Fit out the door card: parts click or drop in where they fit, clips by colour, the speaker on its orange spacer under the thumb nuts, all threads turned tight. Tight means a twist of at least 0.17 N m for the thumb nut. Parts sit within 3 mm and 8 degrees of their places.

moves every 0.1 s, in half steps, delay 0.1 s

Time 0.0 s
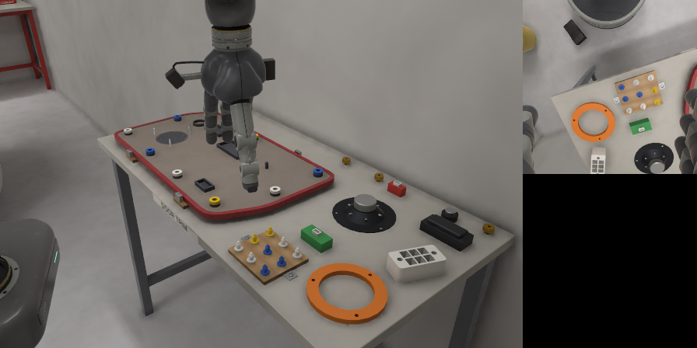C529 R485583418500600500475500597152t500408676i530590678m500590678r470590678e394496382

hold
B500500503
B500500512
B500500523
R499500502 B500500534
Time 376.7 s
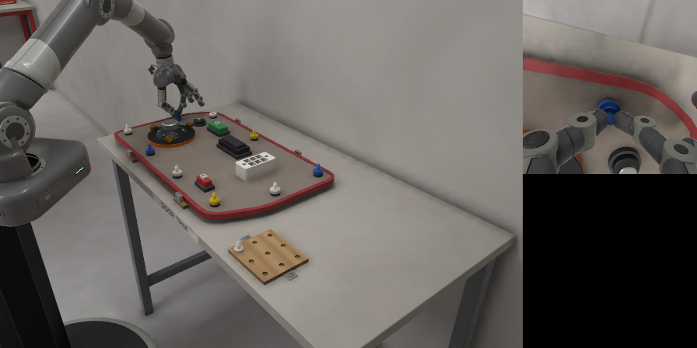C529 R415648640509599509569488572004t500486675i530595676m500513677r470596676e389540546

R500524500
hold
R501518498
R501506498
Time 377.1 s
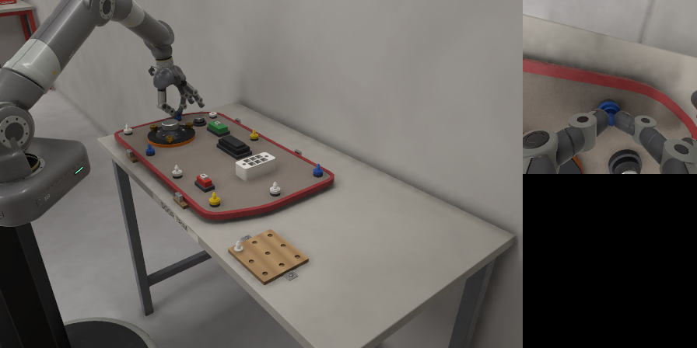C529 R415649640509599510569487572003t500487675i530595676m500514677r470595676e389540546

R500492500
R500492500
R500492500
hold
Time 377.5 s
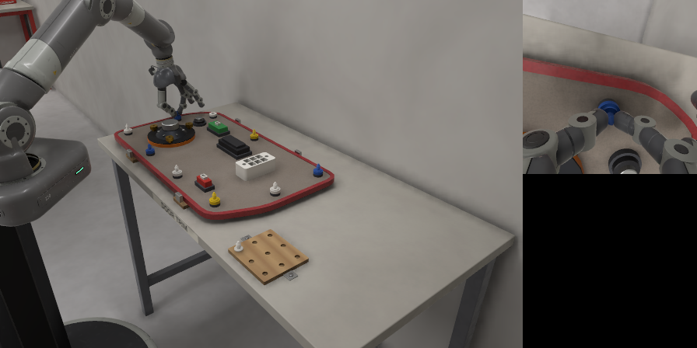C529 R415648640508599509569488572004t500486675i530595676m500514677r470595676e388540546

hold
R501496498t500512495m500482492
Rt500501500m500499500
Rt500499500m500501500
R500494500t500497500m500502500
R499482497t500497499m500503499
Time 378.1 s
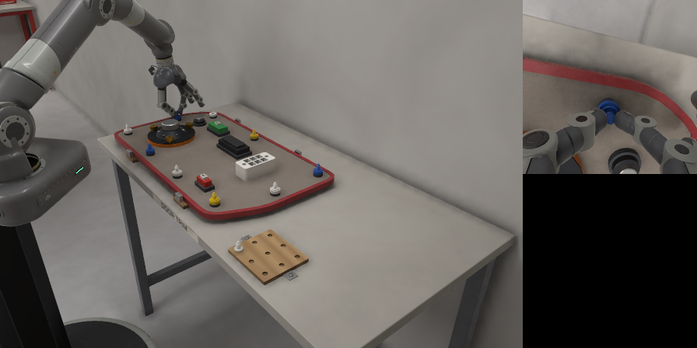C529 R415648640509599509569488572007t500484676i530595676m500515678r470595676e388540546

R501466494t500492499i500508496m500508499r500508496
R506452481t500487500i500517491m500511500r500517491
R512446463i500523486r500523486
R520454436i500519487m500506501r500519487
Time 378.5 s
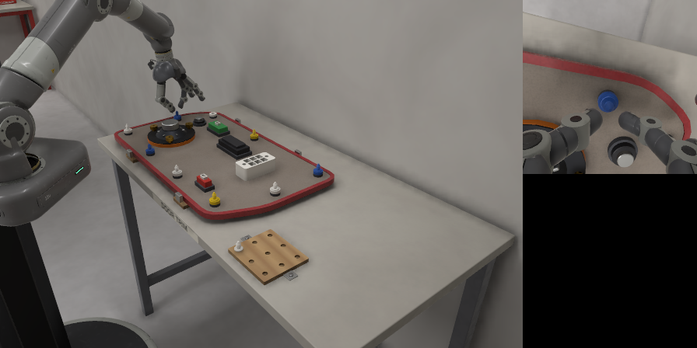C529 R416641638509599509569487572021t500478675i530602673m500522677r470602673e388535543

R530464416i500510492r500510492
R534478404i500507494r500507494
R533490401i500505496r500505496
R534496400
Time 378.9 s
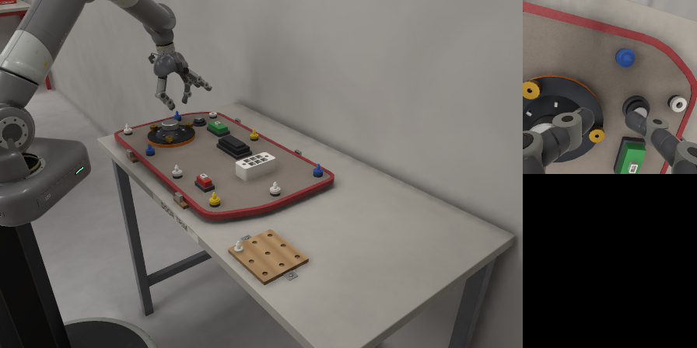C529 R422633621509599510569487572034t500470676i530621661m500527678r470620661e389522529

R534498400r500502498
R534500400i500501499
R536500401
R537500399496500502500r500503497
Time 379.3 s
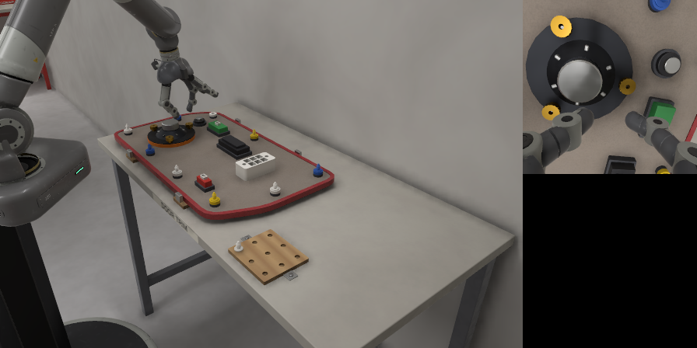C529 R429632598509599510568487572034t500470676i530623658m500527678r470623659e389513514

R534500400
R534500400
R534500400
R536500401
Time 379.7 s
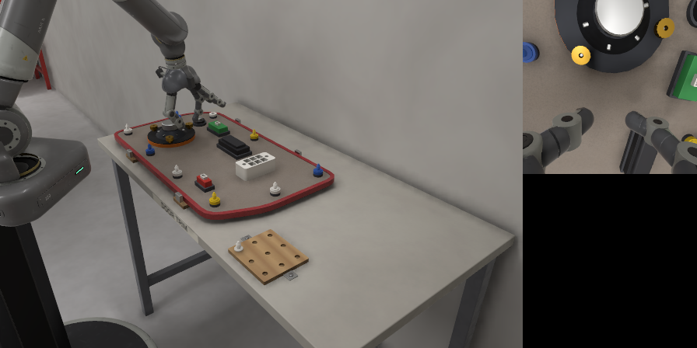C529 R437632576508599509568488572034t500470676i530623658m500527678r470622659e388507502

R536498401
R534500400
R534500400
R536500401
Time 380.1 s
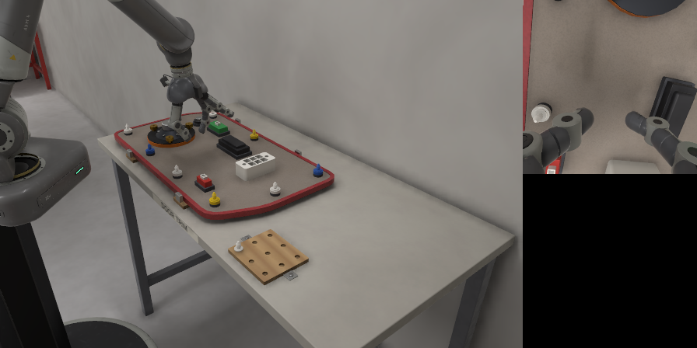C529 R445632553508599509568488572034t500470676i530623658m500527678r470622659e385503491

R536500401
R534500400
R534500400
R536500401
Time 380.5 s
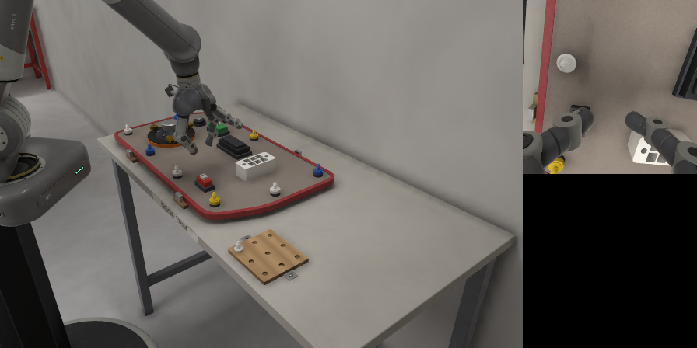C529 R453632531508599509568488572034t500470676i530623658m500527678r470622659e383501483

R536500401
R534500400497500501500
R534500400
R534500400
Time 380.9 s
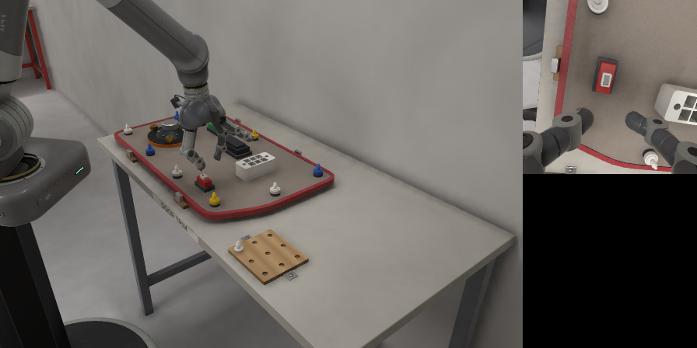C529 R460632508507599508568489572034t500470676i530623658m500527678r470622659e383501477

R536500401
R536500401
R535500398
R534502400
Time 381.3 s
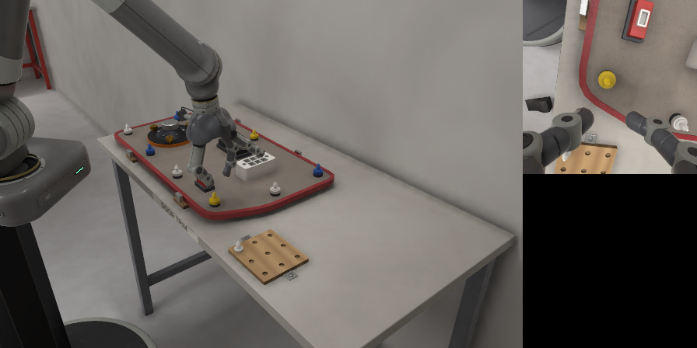C529 R468632486507599508568489572034t500470676i530623658m500527678r470622659e387502471

R533508401
R534518404
R533530410
R524544429497500501500
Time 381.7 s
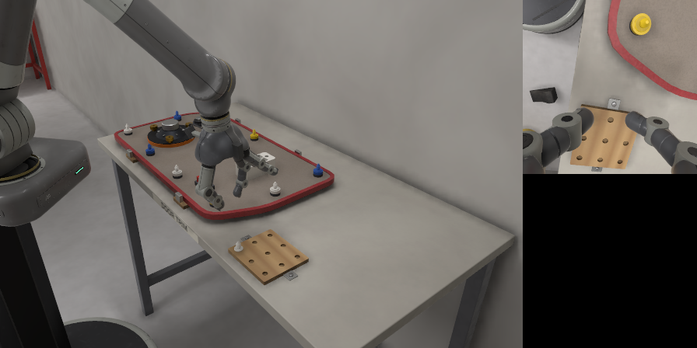C529 R476634464507599508568489572034t500470676i530623658m500527678r470622659e393505463

R516552452
R509548475
R503538490
R501520498
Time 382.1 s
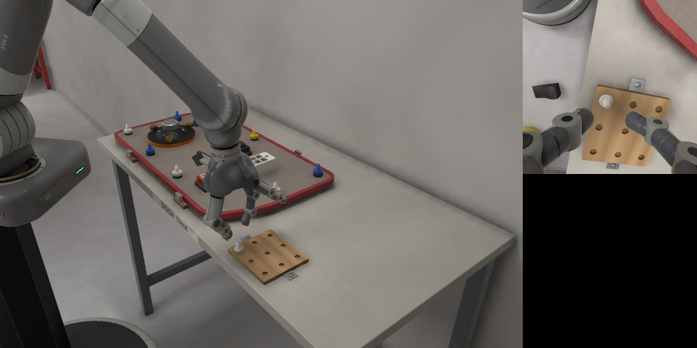C529 R480645452506600507568490572034t500470676i530623658m500527678r470622659e402511457

hold
hold
hold
R500510500t500504500m500496500r500503498
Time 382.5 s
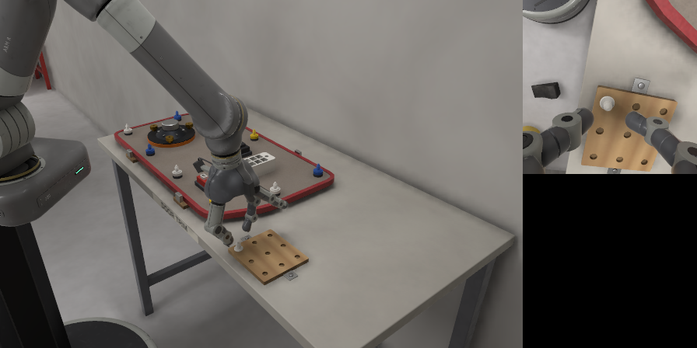C529 R480648452507600507568490572034t500470676i530623658m500527678r470622659e403512457

R500522500t500505500m500495500
R500526500t500505500m500495500
R500522500t500505500m500495500
R499518502t500505500m500495500
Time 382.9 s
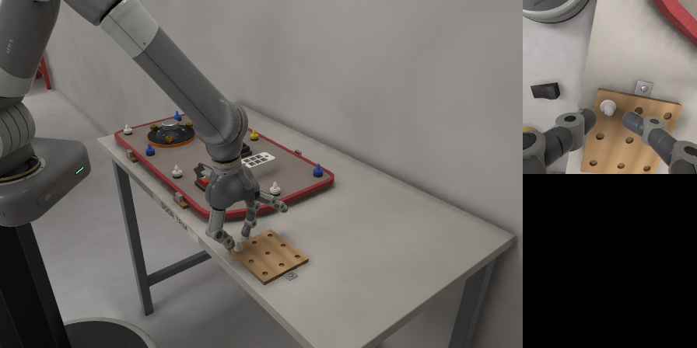C529 R480651451507600507568490572026t500474676i530623658m500523678r470624657e406513456

R500516500t500505500m500495500
R500510500t500505500m500495500
R500504500t500505500m500495500
Rt500505500m500495500
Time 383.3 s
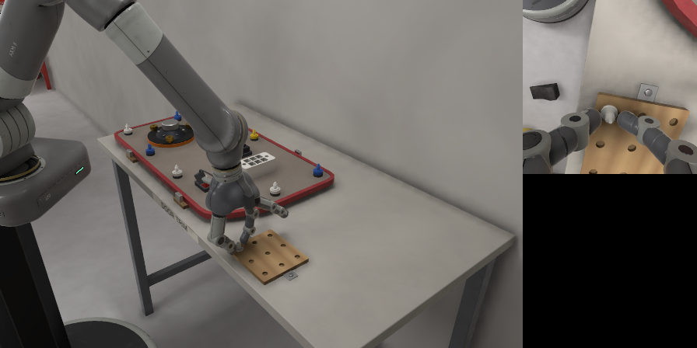C529 R480655452507600507568490572015t500479676i530623658m500518678r470625657e408515456

Rt500505500m500495500
Rt500505500m500495500
Rt500502499i500501499m500495498r500499501
Rt500505497i500498502m500489495r500494505
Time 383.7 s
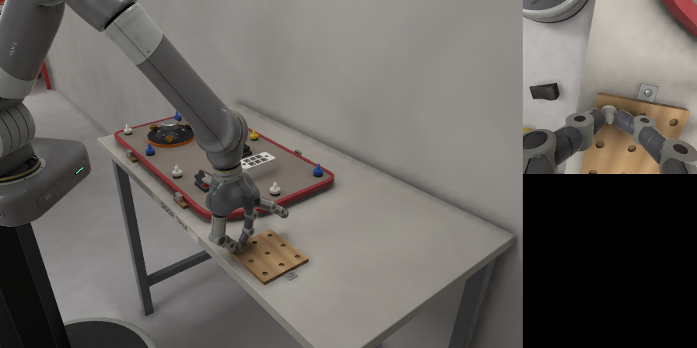C529 R480655452507600507568490572008t500483676i530623658m500514679r470625657e408515456

Rt500509496i500494505m500484492r500493506
Rt500510496i500491507r500492506
R500498500t500511496i500491507m500484493r500492506
R500486500i500494505m500485494r500492506
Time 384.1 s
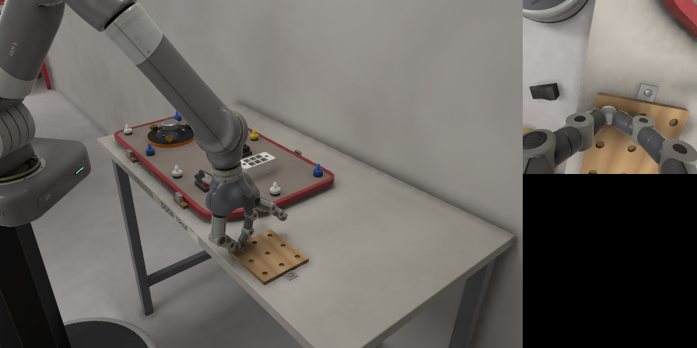C529 R480655452507600507568490572005t500484676i530616664m500512678r470618662e408515456

R499468502t500510496i500497502r500492505
R498450512r500492505
R495440525i500498501m500484493r500492505
R492440551i500497502r500492505
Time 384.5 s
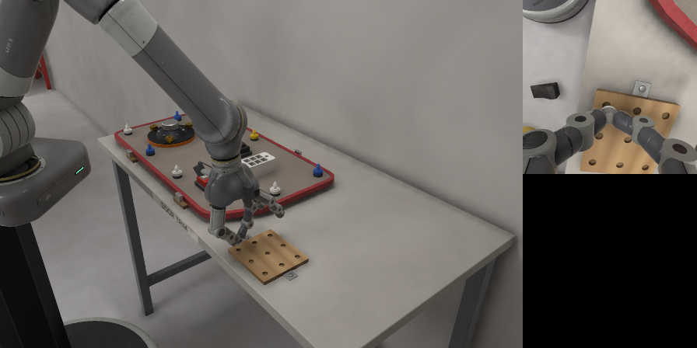C529 R480648453507600507568490572005t500484675i530609670m500513678r470608669e404512457

R488448574i500497502r500492505
R485464591i500497502r500492504
R483478599
R481490602
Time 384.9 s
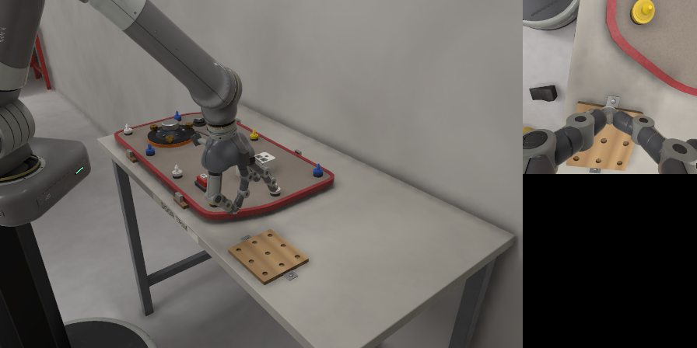C529 R478637468507600507568490572005t500484675i530606672m500513678r470599675e396506465

R483498603502500501500r500498501
R483500603
R484500601
R484500601
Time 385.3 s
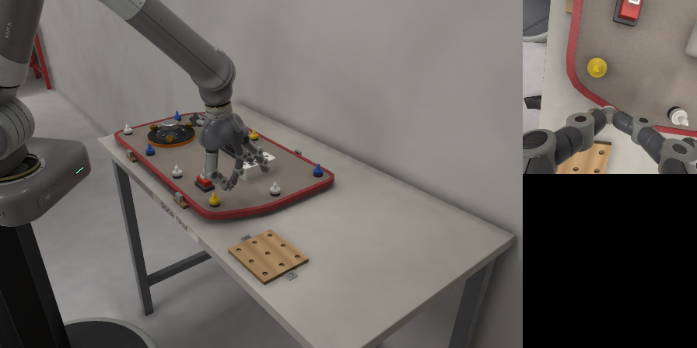C529 R474636491507600507569490572005t500484675i530605672m500513678r470595676e393505472

R483500603
R483500603
R481500602
R482500600
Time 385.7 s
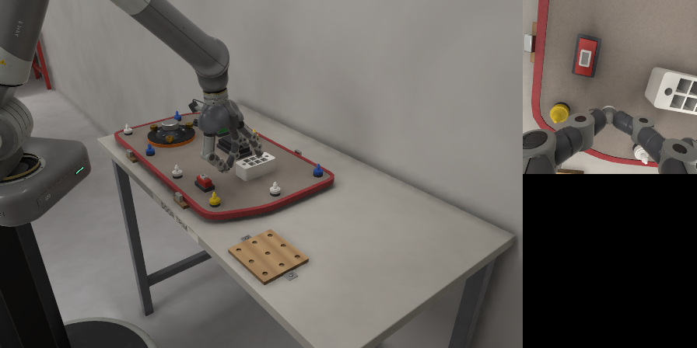C529 R470636514507600507569490572005t500484675i530605672m500513678r470595676e394505480

R483500603
R483500603
R483498603
R482500600
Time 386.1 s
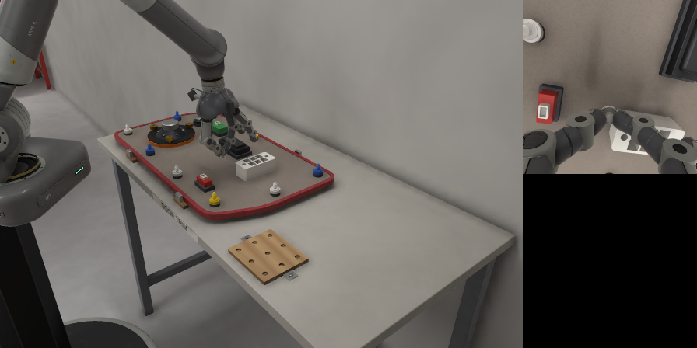C529 R466636537507600507569490572005t500484675i530605672m500513678r470595676e396507489

R482500600
R483500603
R483500603
R482500600
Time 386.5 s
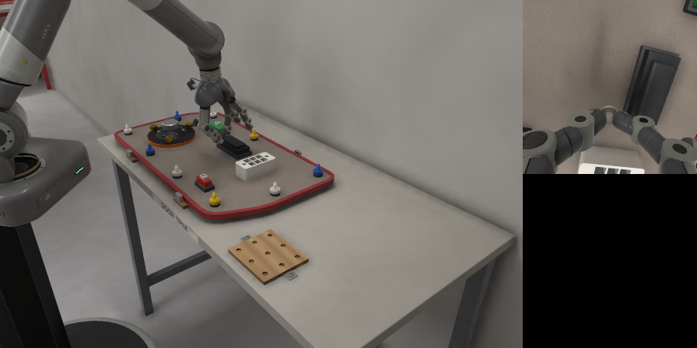C529 R462636560507600507569490572005t500484675i530605672m500513678r470595676e399512499

R484498601
R483498603
R481500602
R482500600
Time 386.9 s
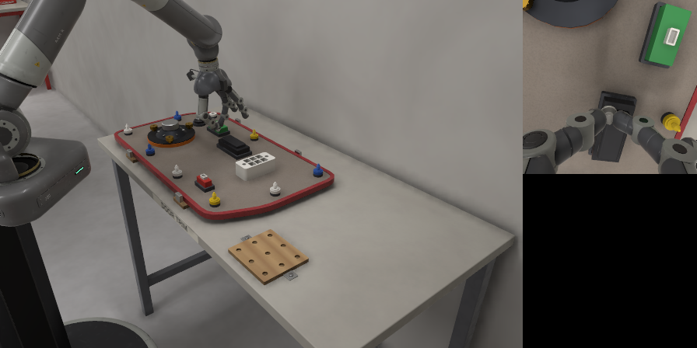C529 R459636583507600507569491572005t500484675i530605672m500513678r470595676e401518511

R484500601
R483500603
R481500602
R481500602
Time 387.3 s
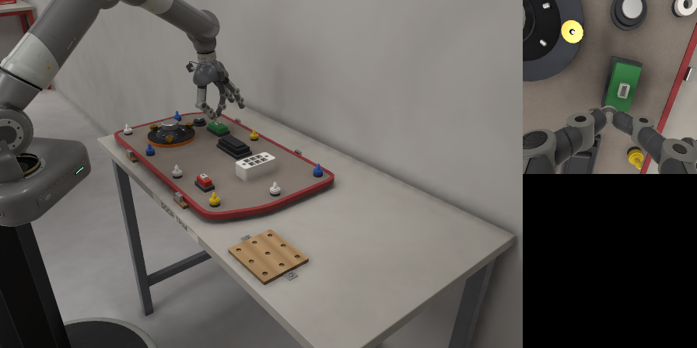C529 R455636606506600507569491572005t500484675i530605672m500513678r470595676e402528525

R484502601
R484506601
R484512597
R487518584
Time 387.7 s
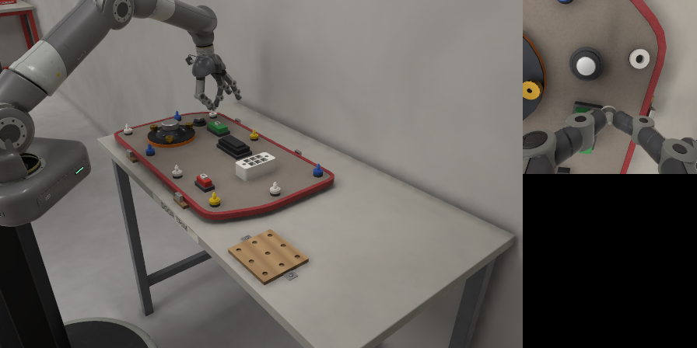C529 R451636629506600507569491572005t500484675i530605672m500513678r470595676e401543540

R489524567
R494528543
R497528521
R500516509
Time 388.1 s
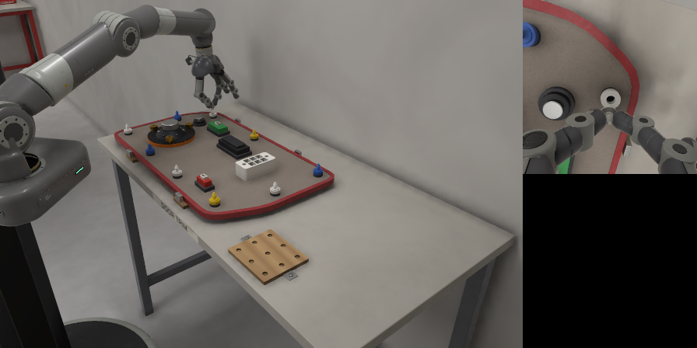C529 R448642644506600506569491572005t500484675i530605672m500513678r470595676e399562552

hold
hold
hold
R502504501499500502500t500516493i500502499m500476488r500502499
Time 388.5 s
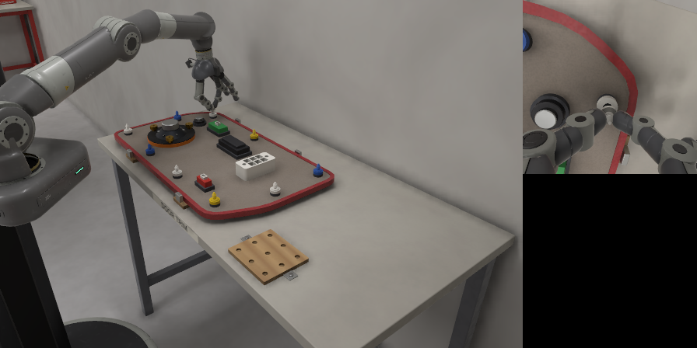C529 R448644646507600507568490572005t500484675i530605672m500513678r470595676e399564553

R502508501498500503500t500522489m500467482
R500514500m500467481r500501499
R501516498t500522489i500502499m500466481r500499500
R501518498
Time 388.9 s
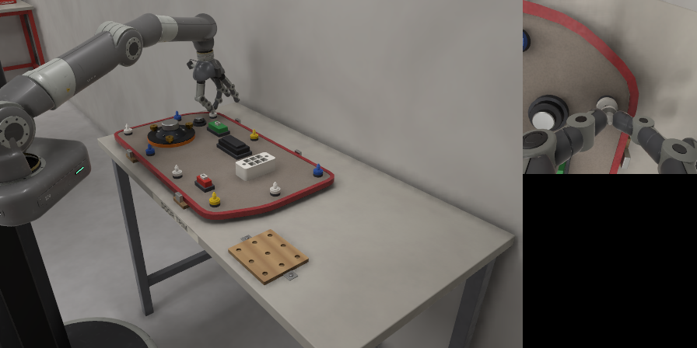C529 R448646646505600506569492572004t500485675i530607671m500512678r470596676e400568554

R500518500
R500518500
R500524500
R500524500
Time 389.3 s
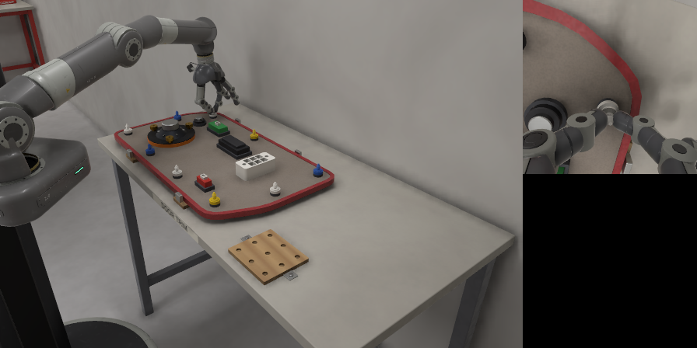C529 R448648646506600507568491572004t500486675i530607671m500512677r470595676e400569554

R500518500
R500506500
R500494500
R500492500
